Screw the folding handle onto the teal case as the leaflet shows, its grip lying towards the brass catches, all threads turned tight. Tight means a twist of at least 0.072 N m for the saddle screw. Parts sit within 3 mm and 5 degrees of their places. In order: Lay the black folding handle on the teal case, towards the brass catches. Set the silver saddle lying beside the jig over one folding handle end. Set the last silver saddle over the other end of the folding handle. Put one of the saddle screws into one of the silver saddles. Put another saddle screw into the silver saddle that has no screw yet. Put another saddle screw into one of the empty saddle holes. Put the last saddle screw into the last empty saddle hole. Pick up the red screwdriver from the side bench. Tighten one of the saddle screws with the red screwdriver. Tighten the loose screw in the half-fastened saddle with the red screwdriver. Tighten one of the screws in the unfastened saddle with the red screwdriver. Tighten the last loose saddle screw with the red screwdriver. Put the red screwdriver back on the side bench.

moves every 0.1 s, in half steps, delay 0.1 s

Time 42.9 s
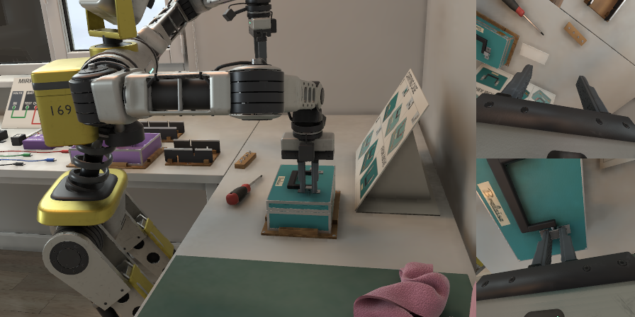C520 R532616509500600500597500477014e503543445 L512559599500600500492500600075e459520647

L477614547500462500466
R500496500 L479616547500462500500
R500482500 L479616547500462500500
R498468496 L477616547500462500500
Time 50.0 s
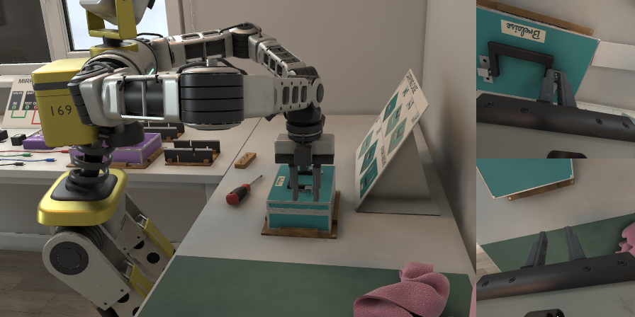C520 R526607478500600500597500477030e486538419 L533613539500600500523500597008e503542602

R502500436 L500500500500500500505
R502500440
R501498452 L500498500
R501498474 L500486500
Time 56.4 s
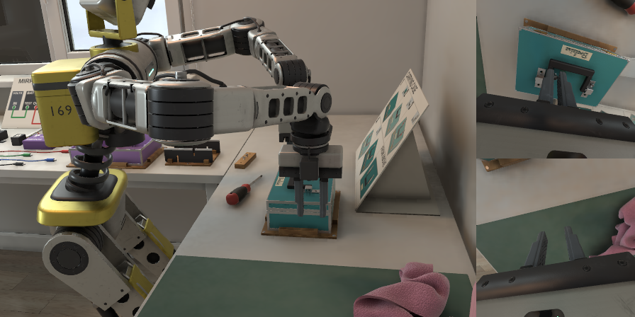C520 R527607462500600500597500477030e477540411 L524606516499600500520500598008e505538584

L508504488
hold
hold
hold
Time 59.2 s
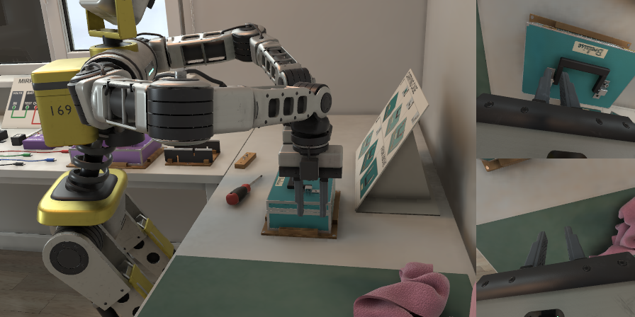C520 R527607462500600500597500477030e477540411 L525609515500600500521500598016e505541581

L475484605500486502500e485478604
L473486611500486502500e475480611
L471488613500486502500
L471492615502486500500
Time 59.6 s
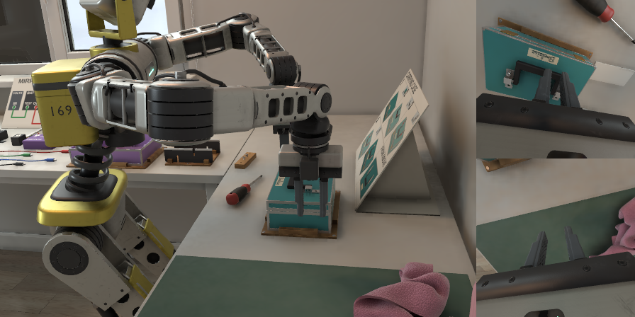C520 R527607462500600500597500477030e477540411 L520605537500600499511501599016e502535602

L471494615502484500500
L473496615500484502500
L473500615500484502500e430500594
L473506615502484502500
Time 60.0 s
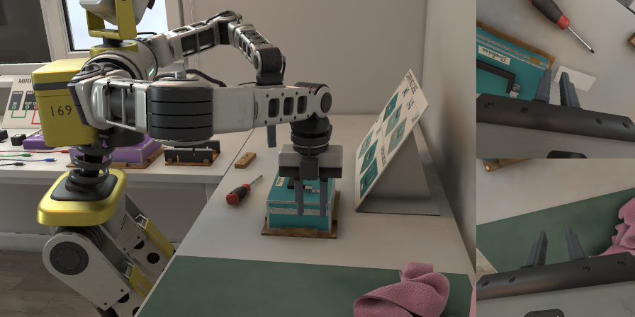C520 R527607462500600500597500477030e477540411 L514604562500600499499501600016e491535626

L471510613502486500500
L471518613502486500500
L473526611502484500500
L473536607500484502500
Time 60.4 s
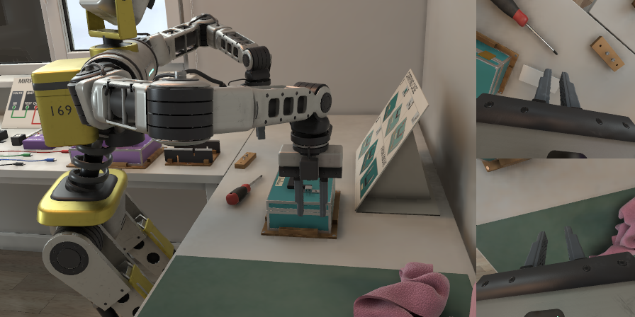C520 R527607462500600500597500477030e477540411 L508607586501600500488500599016e472537644

L475544605500486502500
L475552601502486500500
L477554597502486500500
L478548583500486500500
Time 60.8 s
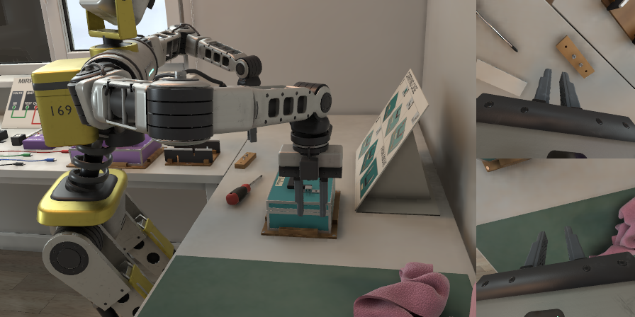C520 R527607462500600500597500477030e477540411 L503617608500600500477500597016e452544654

L484538564500490500500
L491522536502494500500
hold
L500500502
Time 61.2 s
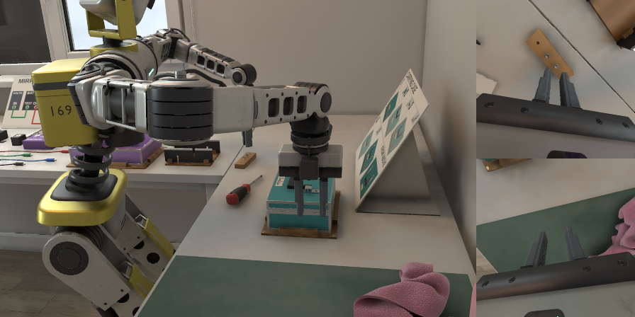C520 R527607462500600500597500477030e477540411 L500624620500600500471500596016e441547656

hold
L500502500
L500514498
L500528498
L500528500
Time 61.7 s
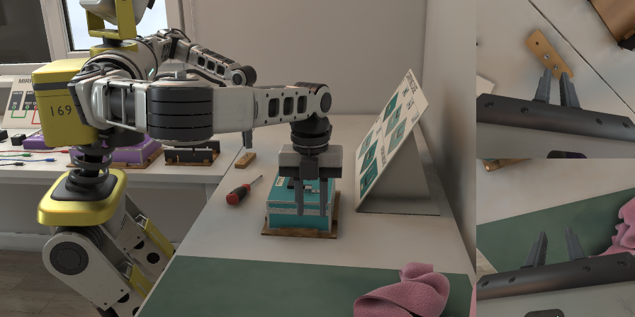C520 R527607462500600500597500477030e477540411 L500626620500600500471500596016e442547656

L500522500
L500518500
L500516500
L500510500e508496500
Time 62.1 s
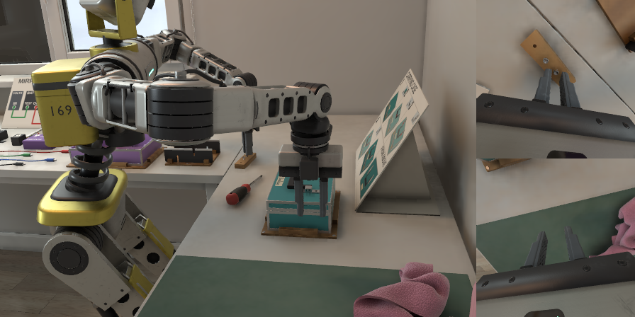C520 R527607462500600500597500477030e477540411 L500631620500600500471500596016e444548656

hold
L502500500500502500500
hold
L500500500500500500497
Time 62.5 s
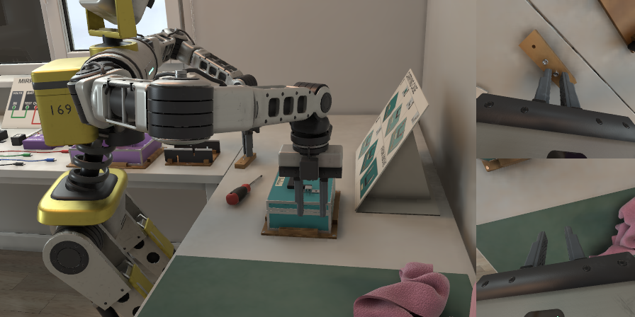C520 R527607462500600500597500477030e477539411 L500632620500600500472500596016e445547656

hold
hold
L500500498500500500497
hold
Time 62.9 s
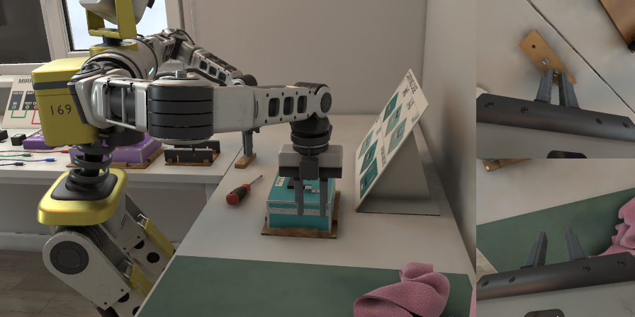C520 R527607462500600500597500477030e477539411 L500631620500600500471500596009e445547656

L500500500500500500497
hold
hold
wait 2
L500482500
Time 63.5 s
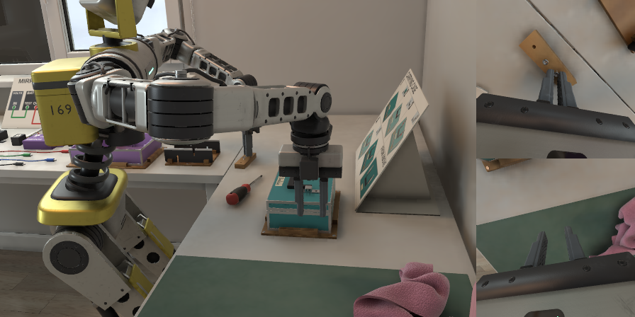C520 R527607462500600500597500477030e477539411 L500632620500600500471500596008e445547656

L502462496
L511448478500504500500
L525440455500510500500
L536430431500516500500
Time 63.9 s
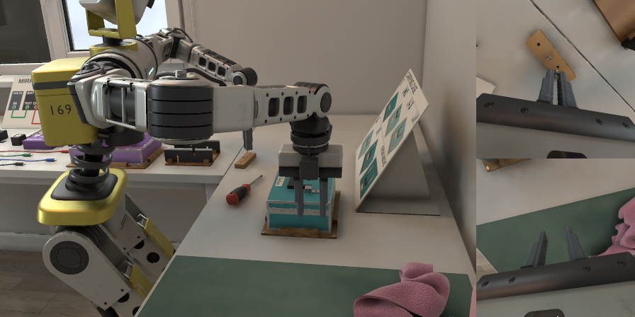C520 R526607462500600500597500477030e477539411 L501625618500600500472500596008e444546656

L544426415500518500500e581468474
L550432405500518502500e597460463
L555442401500518500500e601460451
L557458394498520500500e602464437
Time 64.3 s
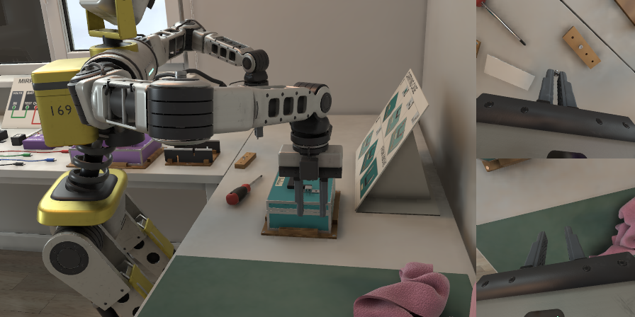C520 R527607462500600500597500477030e477540411 L510609601500600501485500599008e460540651

L559472388498520500500e600472427
L559486386500520500500
L559498386500520500500
L559506386498520500500
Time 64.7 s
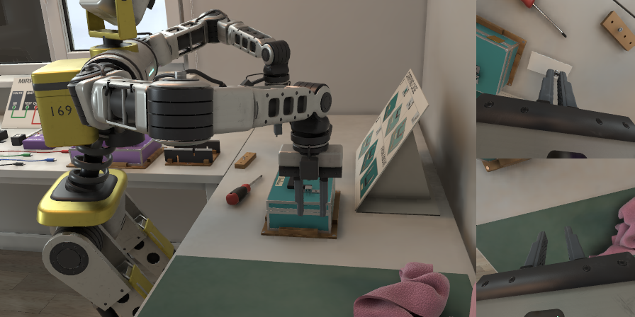C520 R527607462500600500597500477030e477540411 L521603580500600500497500600008e482534635

L561510386498518498500
L561516386500518498500e561510390
L557520390500518498500e551518389
L550520407498516498500e535518403
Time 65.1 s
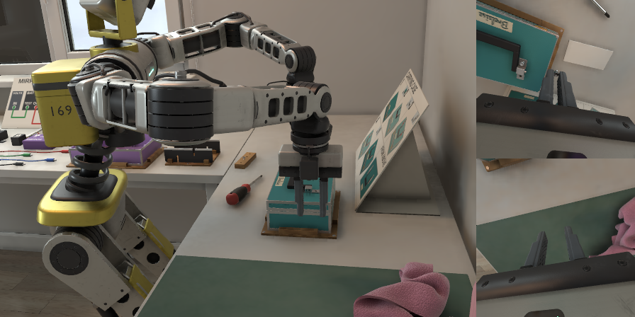C520 R527607462500600500597500477030e477540411 L535604552499600500513500599008e498536612

L540516429498514498500
L523510461
hold
hold
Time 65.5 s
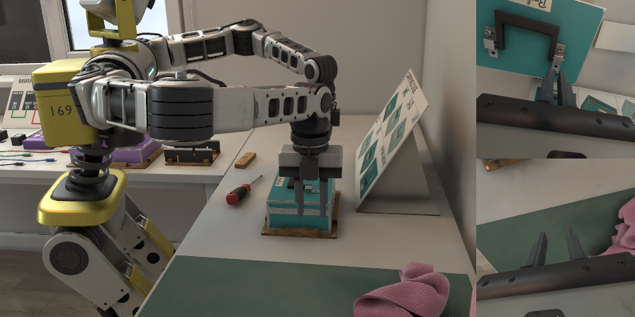C520 R527607462500600500597500477030e477540411 L543608536500600500523500597008e504539595

L502500504
L502502502500500500497
L502514502
L500528502
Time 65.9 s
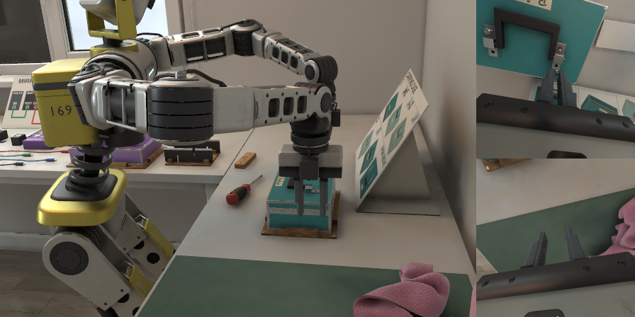C520 R527607462500600500597500477030e477540411 L543608536500600500523500597008e504539596

L500526502
L502518500
L502512500
L500512500
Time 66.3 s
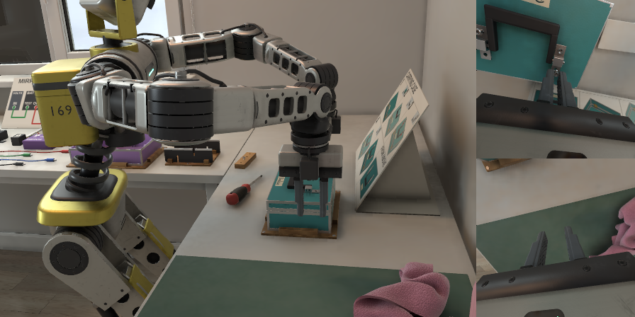C520 R527607462500600500597500477030e477540411 L544613537500600500523500597008e504542595

hold
hold
hold
L500502502500500500505
hold
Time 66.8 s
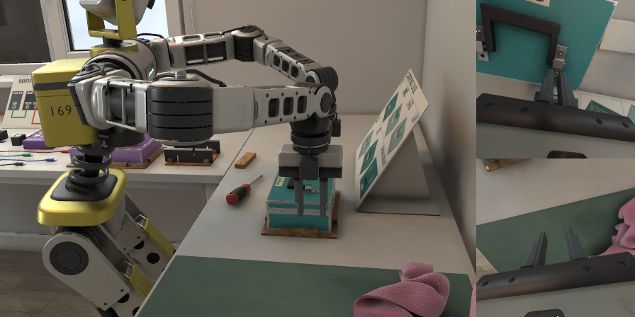C520 R527607462500600500597500477030e477540411 L544614537500600500523500597008e504543595

hold
hold
L500492498
L500478498
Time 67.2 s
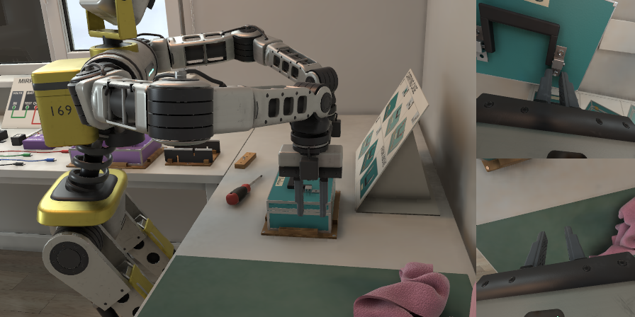C520 R527607462500600500597500477030e477540411 L544614537500600500523500597013e504543595

L490474514500498500503
L475482541500496500500
L460492569500494500500
L448496587500492500500e466478593
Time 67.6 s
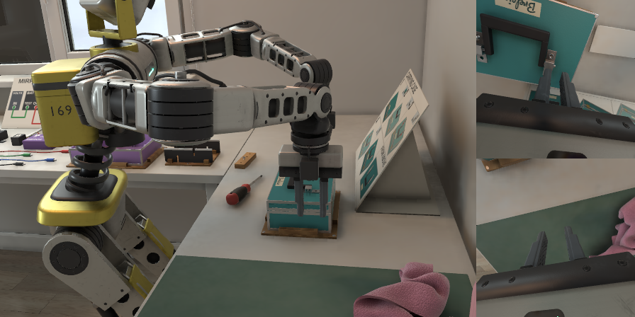C520 R527607462500600500597500477030e477540411 L540610542500600500521500598016e503540600

L441500598500490502500
L439500602500490502500
L439500602502490502500
L439500602502490502500
